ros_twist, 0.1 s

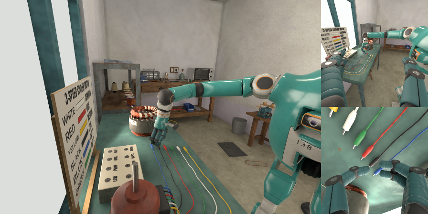R 491 -503 34, 4 -11 -99, 93 38 0, 19, tips 0 -19 129, 12 18 130, -12 18 130. L 460 123 309, -15 -99 -7, -99 16 -3, 126, tips 0 75 145, 12 -74 147, -12 -74 147. Camera 885 -20 405, -61 -74 -29, -78 63 3

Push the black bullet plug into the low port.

right_twist: {linear: {x: 0.000, y: 0.000, z: -0.025}, angular: {x: 0.00, y: 0.00, z: 0.00}}
right_gripper: {position: 0.030}
right_thumb: {thumb_x: 0.000, thumb_y: 0.000, thumb_z: 0.000}
right_index: {index_x: 0.000, index_y: 0.000, index_z: 0.000}
right_middle: {middle_x: 0.000, middle_y: 0.000, middle_z: 0.000}
left_twist: {linear: {x: 0.000, y: 0.000, z: 0.000}, angular: {x: 0.00, y: 0.00, z: 0.00}}
left_gripper: {position: 0.126}
left_thumb: {thumb_x: 0.000, thumb_y: 0.000, thumb_z: 0.000}
left_index: {index_x: 0.000, index_y: 0.000, index_z: 0.000}
left_middle: {middle_x: 0.000, middle_y: 0.000, middle_z: 0.000}
